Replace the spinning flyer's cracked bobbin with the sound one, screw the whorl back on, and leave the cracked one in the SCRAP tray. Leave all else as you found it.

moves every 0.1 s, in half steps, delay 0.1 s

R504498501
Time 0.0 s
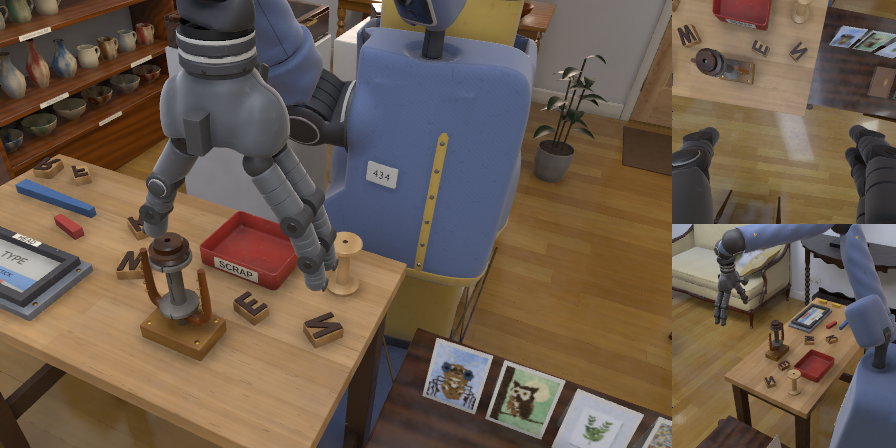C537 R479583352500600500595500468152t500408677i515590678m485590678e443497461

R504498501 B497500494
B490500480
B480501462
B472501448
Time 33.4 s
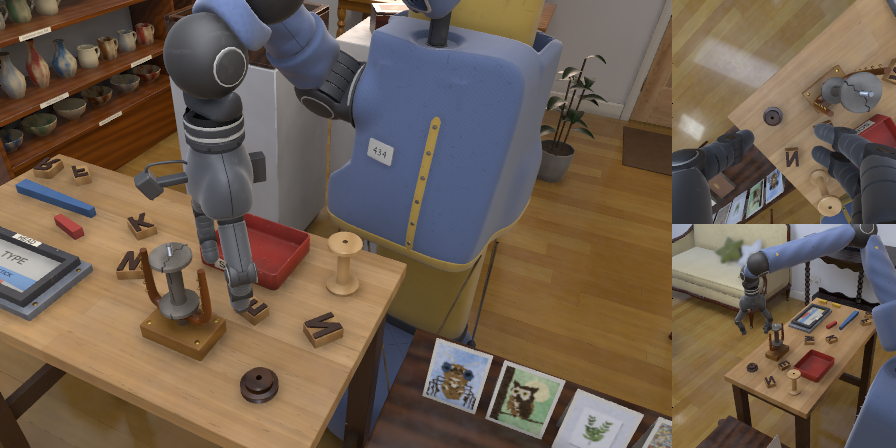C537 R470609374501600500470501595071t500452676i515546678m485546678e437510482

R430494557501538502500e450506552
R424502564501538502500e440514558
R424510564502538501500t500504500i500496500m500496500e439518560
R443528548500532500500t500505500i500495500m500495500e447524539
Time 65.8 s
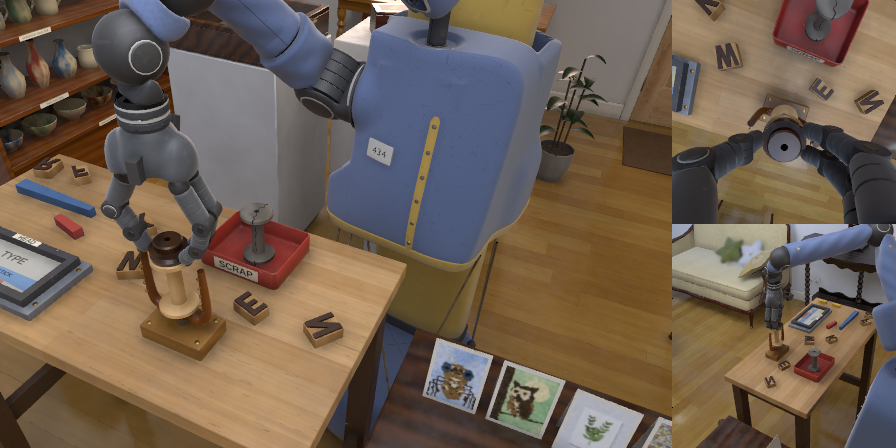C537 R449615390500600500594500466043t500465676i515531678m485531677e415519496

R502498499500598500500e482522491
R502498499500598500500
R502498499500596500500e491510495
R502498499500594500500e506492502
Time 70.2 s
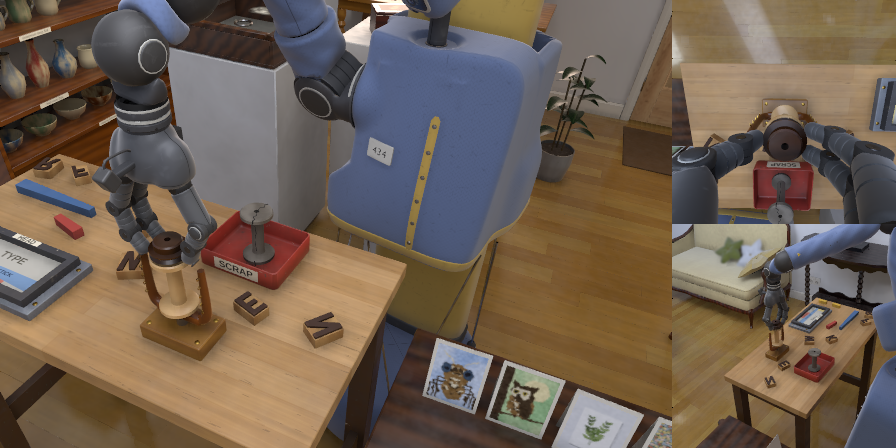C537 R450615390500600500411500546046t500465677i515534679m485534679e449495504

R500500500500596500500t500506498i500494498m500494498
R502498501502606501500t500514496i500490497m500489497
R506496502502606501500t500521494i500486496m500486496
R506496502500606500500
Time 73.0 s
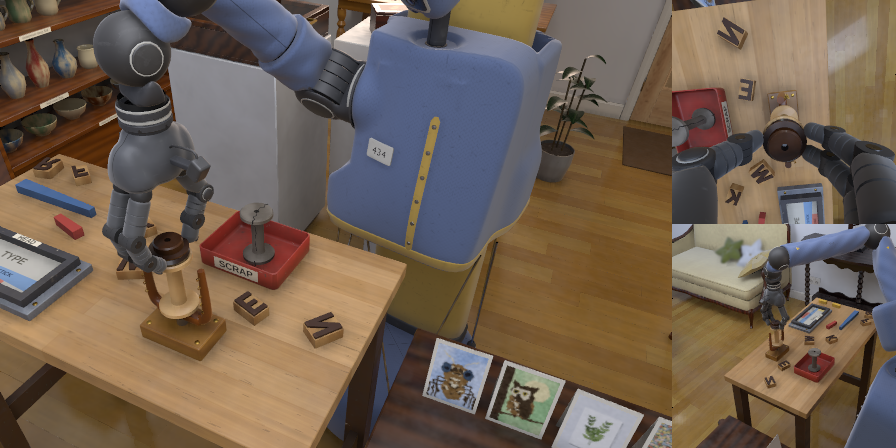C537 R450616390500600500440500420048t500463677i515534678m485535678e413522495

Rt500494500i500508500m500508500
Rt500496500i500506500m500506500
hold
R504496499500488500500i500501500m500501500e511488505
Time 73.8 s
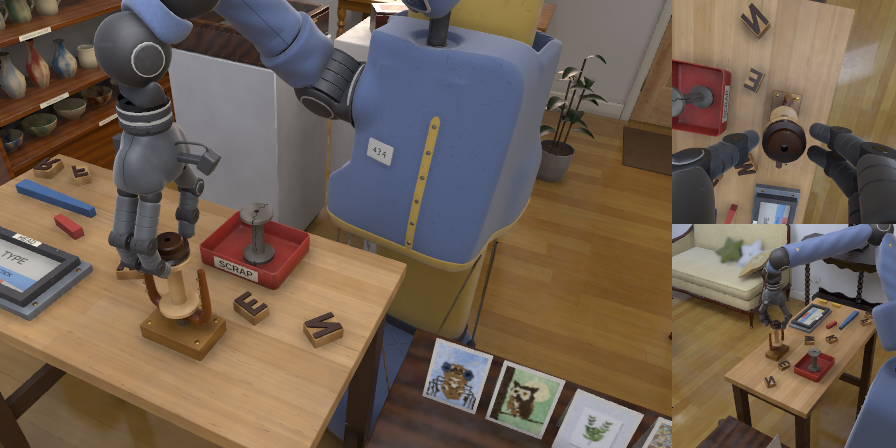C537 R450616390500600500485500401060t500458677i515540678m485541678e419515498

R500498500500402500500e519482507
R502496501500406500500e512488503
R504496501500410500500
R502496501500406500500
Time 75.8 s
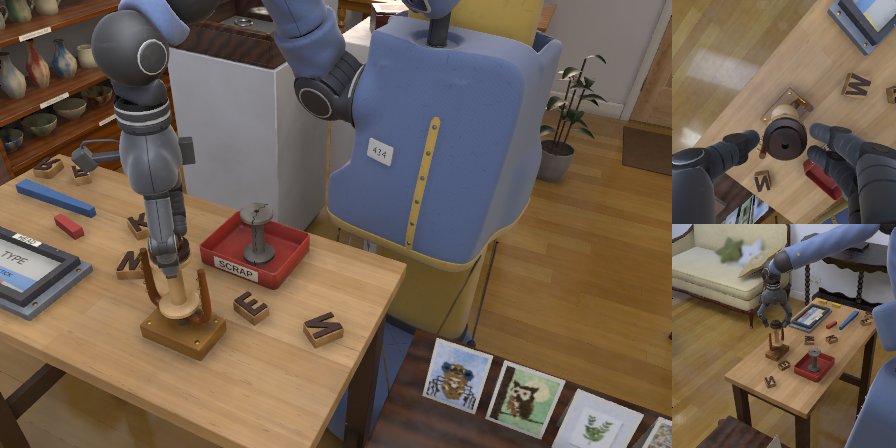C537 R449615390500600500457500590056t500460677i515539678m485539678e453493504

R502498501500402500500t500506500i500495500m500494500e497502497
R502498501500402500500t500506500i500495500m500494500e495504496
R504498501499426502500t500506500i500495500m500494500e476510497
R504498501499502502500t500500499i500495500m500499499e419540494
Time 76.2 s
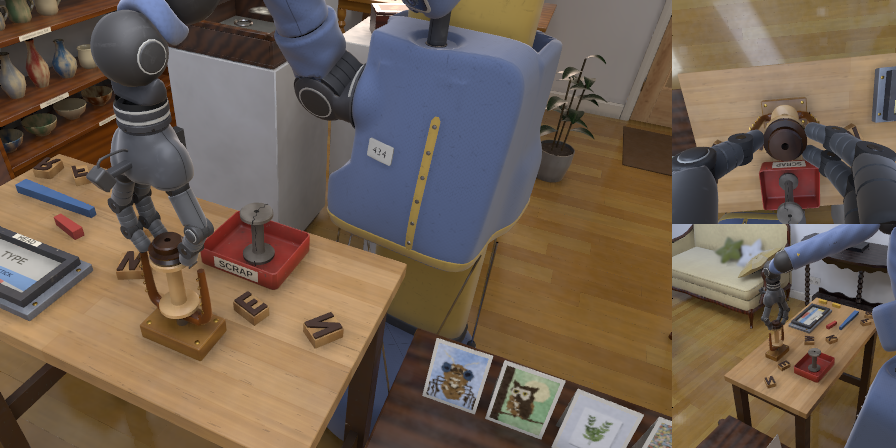C537 R449615390500600500411500545046t500465677i515534678m485534679e451494504

R502498501500570500500t500505499i500497500m500495499e389560487
R500500500501602498500t500512496i500490497m500489497
R504498501500606500500t500521494i500486496m500484496
R506496502502606501500t500523493i500485496m500484496
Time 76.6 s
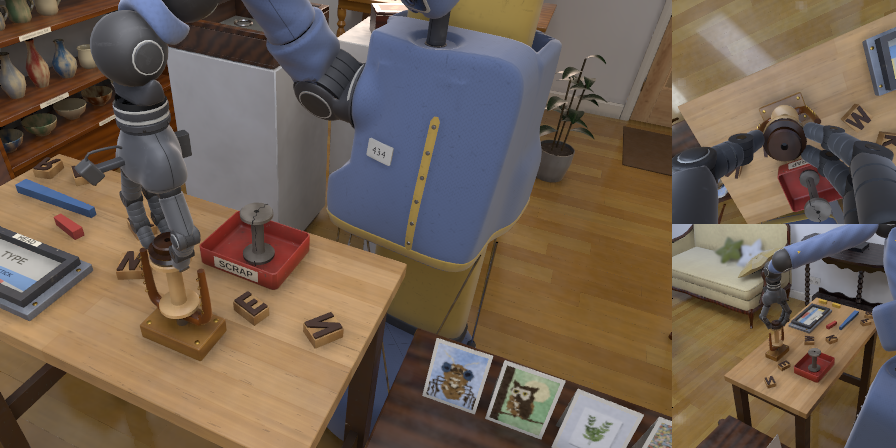C537 R449616390500600500453500588043t500466676i515532678m485532678e434503502

R504496501502606501500e466526486
R504498501502606501500
R506496502500604500500
R504496501500604500500e468526489
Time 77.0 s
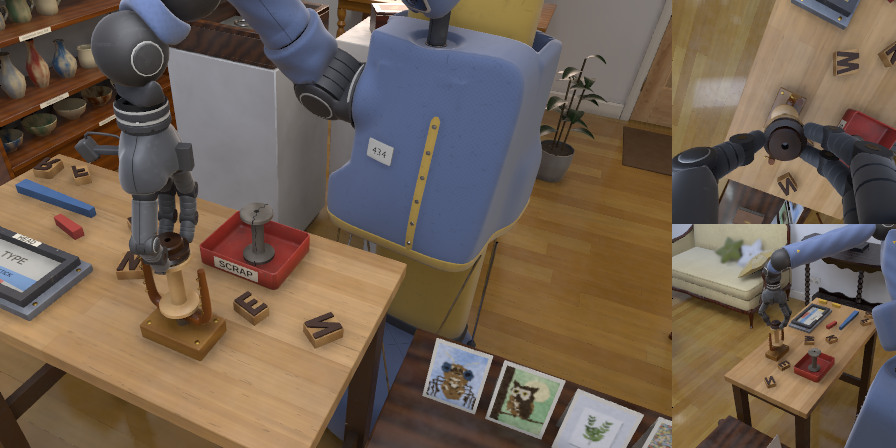C537 R449616390500600500526500596043t500466676i515532678m485531678e426509500

R503498503500604500500
R506498502502604501500e475526487
R506496502502604499500
R506498502501604498500e476526489
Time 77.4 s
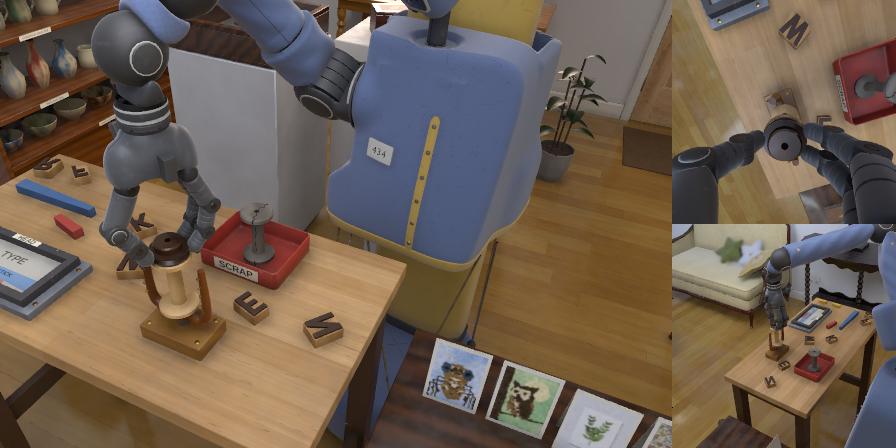C537 R449616390500600500586500552043t500466677i515532678m485531678e421514498

R506498502500602500500
R506496502502600501500
R506498500502600499500e477524485
R506498500501600498500
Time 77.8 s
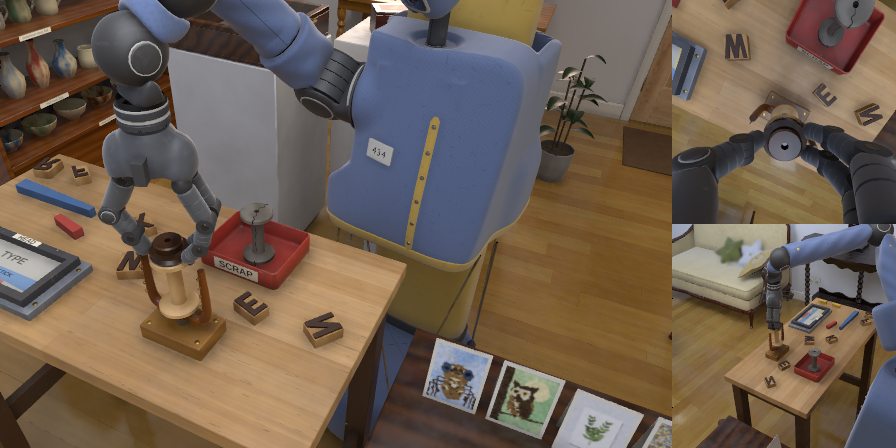C537 R449616390500600500598500481043t500466677i515532678m485531678e416519497

R506498500500600500500
R506498500500600500500e482524491
R506498500500598500500
R506498500500594500500e490516493
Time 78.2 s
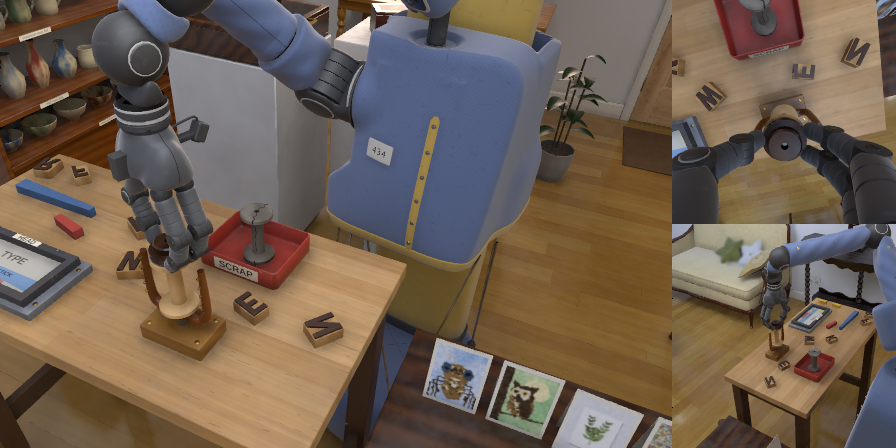C537 R449616390500600500561500420043t500466677i515532678m485531678e413523495

R506498500501592498500e504496501
R506498500500594500500e504494501
R504498499500598500500
R499498496500600500500e484520491
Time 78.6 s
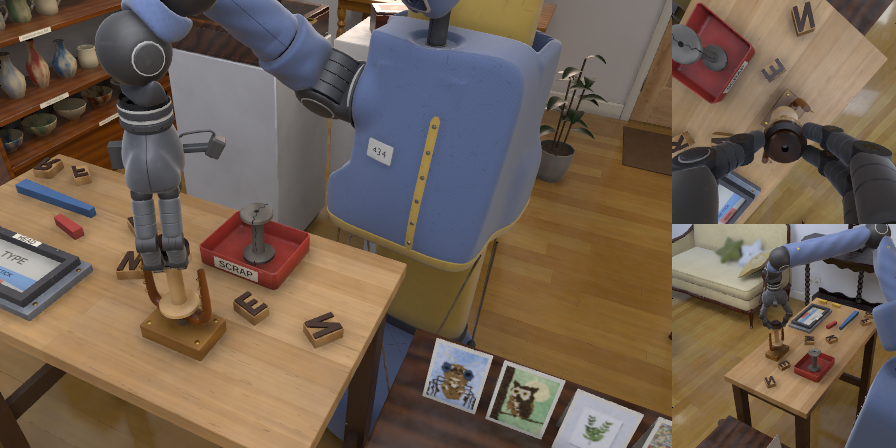C537 R450616390500600500498500400042t500467677i515529677m485534679e413523494

R496498499500598500500i500489496m500480494e492510498
R501498498500590500500i500489497m500482495e507492504
R502498499500562500500
hold
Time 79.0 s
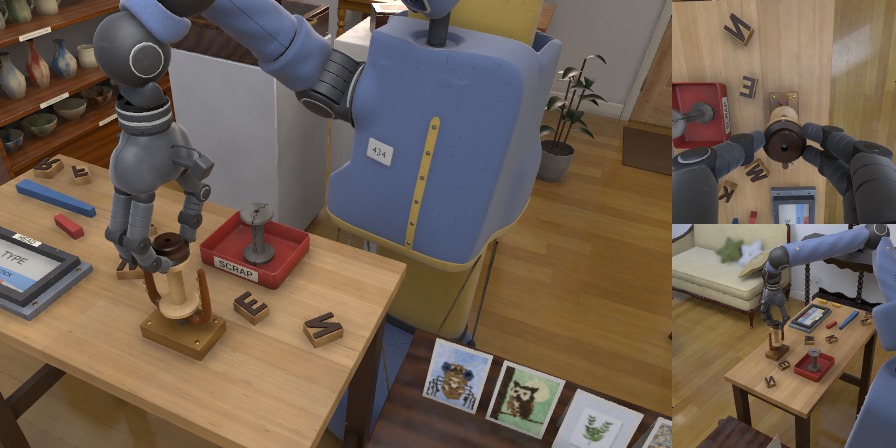C537 R450616390500600500442500418043t500466677i515531677m485533678e413523495

R500498500
hold
Rt500518495i500490498m500486497
Rt500507498i500496499m500495499
Rt500499500i500501500m500501500
Rt500498500i500502500m500502500
R502498501499502502500t500497500i500503500m500503500
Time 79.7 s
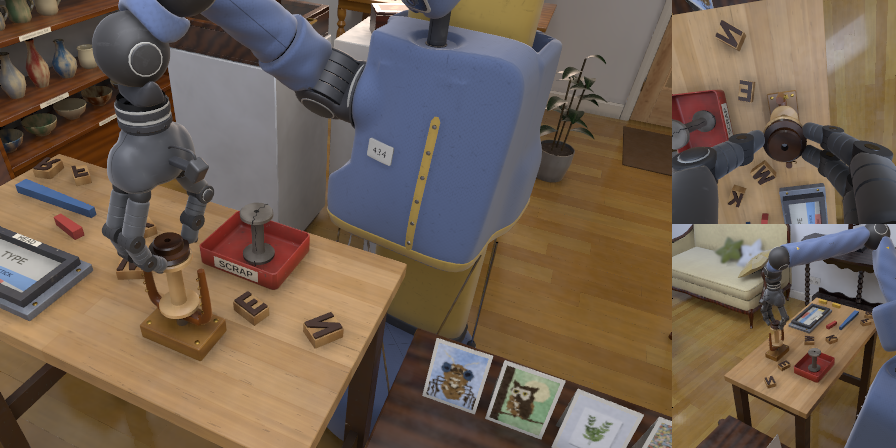C537 R449616390500600500441500419046t500464677i515532677m485533678e413523495

Rt500497500i500504500m500504500
Ri500503500
hold
R504496501t500497500i500503500m500503500e502498501
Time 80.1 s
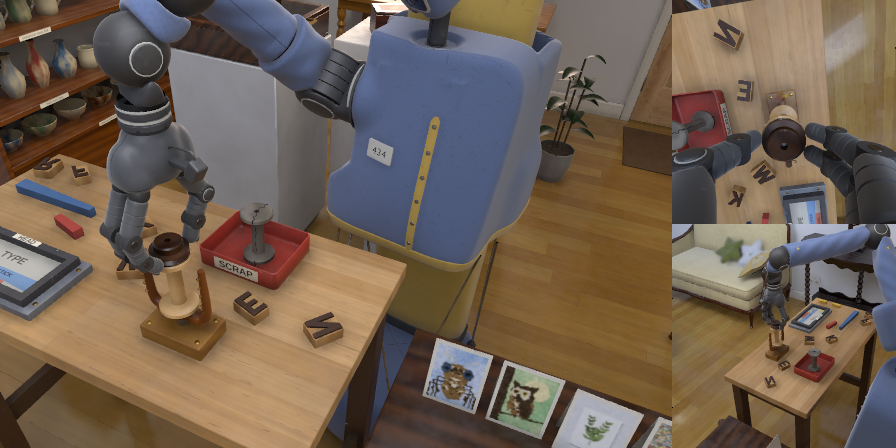C537 R449616390500600500440500420052t500461677i515536678m485537678e413523495

R504482501t500489500i500512501m500511500e516480509
R504462501t500487500i500514501m500513500e537458517
R504434501i500512500e563434526
R504412501e569434528
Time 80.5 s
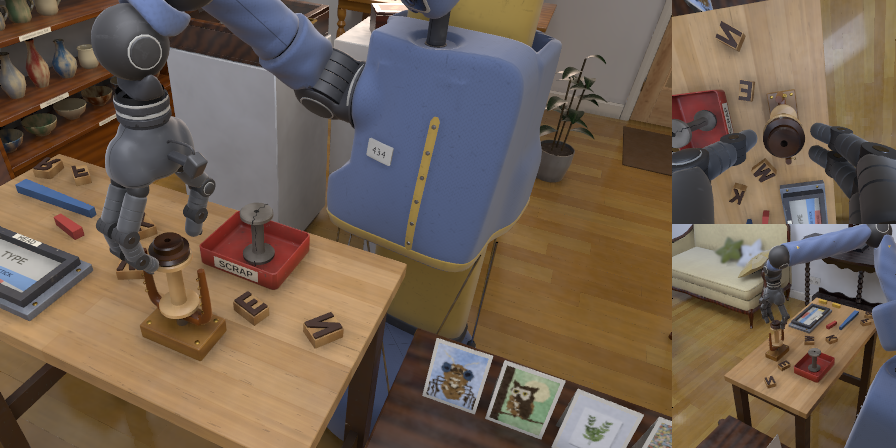C537 R449611390500600500440500420073t500451677i515546679m485547679e421514498

R504398501e561446519
R502402501e562450515
R501422498e567452515
R504444499500500500500e556464509
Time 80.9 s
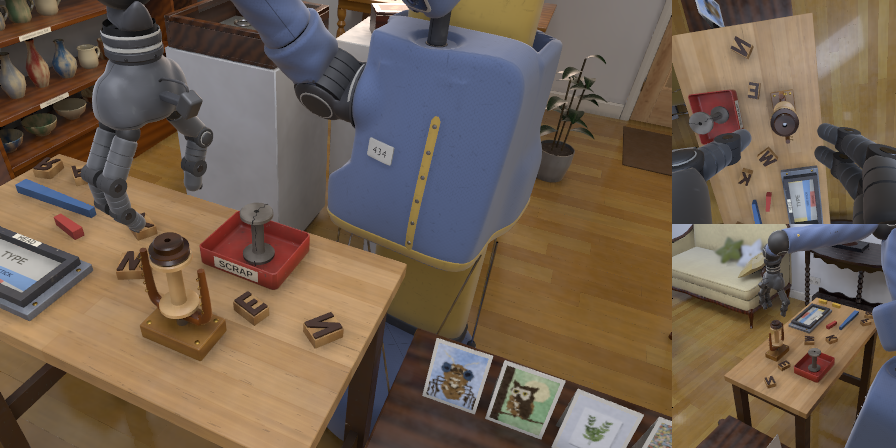C537 R449591390500600500440500420080t500448677i515550678m485550678e435502503

R504468501
hold
hold
hold
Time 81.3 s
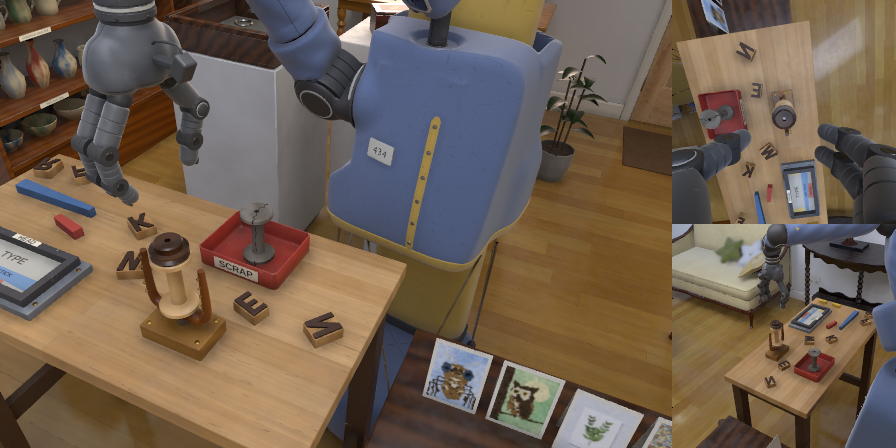C537 R449586390500600500440500420080t500448677i515550678m485550678e439500504

hold
hold
hold
hold
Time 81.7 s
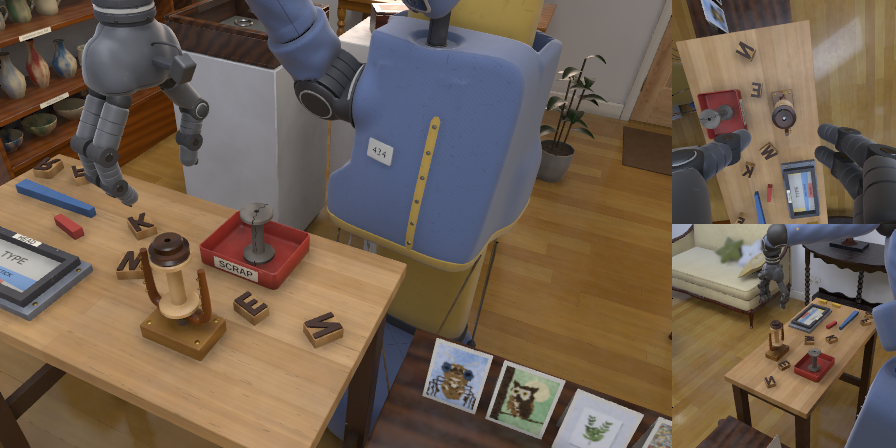C537 R449586390500600500440500420080t500448677i515550678m485550678e439500504

hold
hold
hold
hold
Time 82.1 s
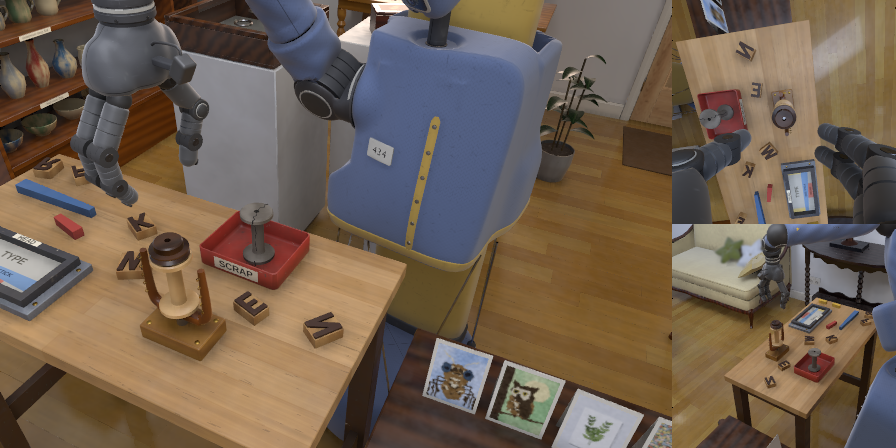C537 R449586390500600500440500420080t500448677i515550678m485550678e439500504

hold
hold
hold
hold
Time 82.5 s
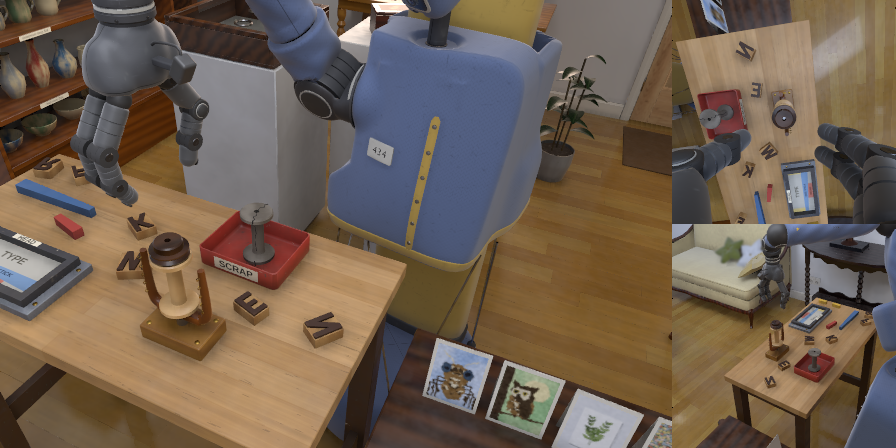C537 R449586390500600500440500420080t500448677i515550678m485550678e439500504

done
